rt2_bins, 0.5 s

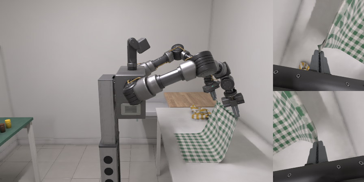R 665 -184 1152, 37 0 -93, 90 -26 36, 3. L 662 184 1137, 37 0 -93, -90 -27 -35, 2. Base. Camera 104 -1325 1609, -2 96 -26, 100 2 -1

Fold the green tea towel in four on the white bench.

0 148 128 111 128 128 128 242 148 128 111 128 128 128 247 128 128 128
